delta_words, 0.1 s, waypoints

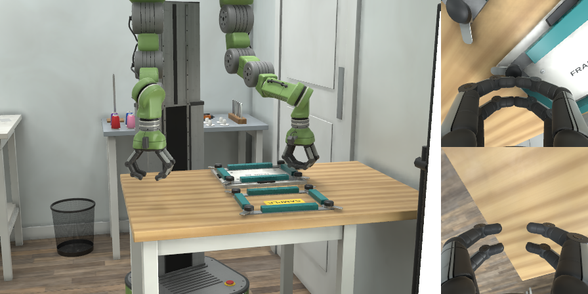R -207 436 1624, 0 100 1, 99 0 -15, 37, tips 18 -26 130, 18 26 131, -18 26 131, -18 -26 130. L 271 468 1870, 4 100 7, -85 0 53, 0, tips 18 7 128, 18 -5 127, -18 -6 129, -18 6 128. Base. Camera 509, 0 20 98, 100 0 0

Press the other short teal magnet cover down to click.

R left 1 up 2 away 3 ccw 1 open 1i500500500m500500500r500501500 L left 18 away 70 tipright 1 open 4t500503503i500495504m500496502r500504502 B500500500
